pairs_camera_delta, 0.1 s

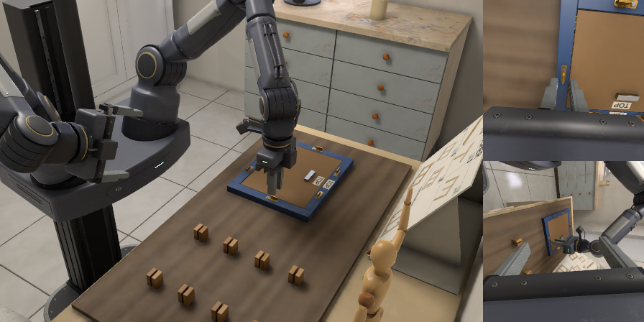R -214 -32 930, 47 -3 88, 25 -95 -17, 110. L 80 63 1188, -1 83 56, 53 -47 70, 18. Base. Camera 794, 1 -83 -56

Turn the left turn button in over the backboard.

R: position x=+0 y=+0 z=+0 | L: position x=+1 y=+5 z=+4 rotation rx=+0.1 ry=+0.0 rz=+0.0 | base forward=+0 left=+0 turn_left=+0.0
